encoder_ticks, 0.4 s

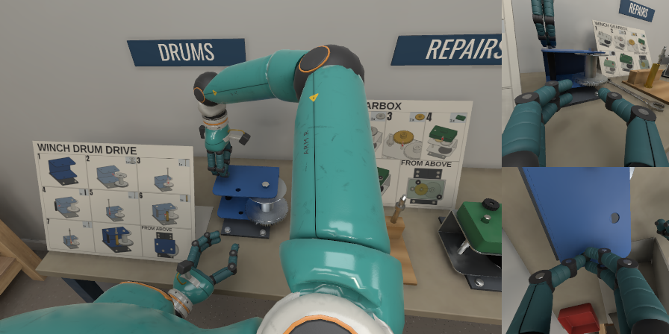R joints 118 45 -111 75 -61 69 67, 564 -136 147, 0 0 -100, -92 39 0, 0, tips 0 -8 143, 12 8 146, -12 6 145. L joints 18 14 -58 112 -58 -31 155, 378 -124 74, 79 -61 0, -61 -79 0, 38, tips 0 28 145, 12 -27 147, -12 -27 146. Torso joints 463. Base. Camera -11 -182 648, 75 -4 -66, -10 -99 -6
3391,2557,785,2903,1352,2829,2816,0,0,-8,143,12,8,146,-12,6,145,2248,2202,1383,3322,1386,1695,3811,38,0,28,145,12,-27,147,-12,-27,146,463,0,0,2048

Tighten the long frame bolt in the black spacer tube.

3427,2537,704,2900,1420,2786,3347,0,0,-4,142,12,1,143,-12,2,143,2247,2202,1383,3320,1385,1696,3813,38,0,28,145,12,-27,147,-12,-27,146,463,0,0,2048
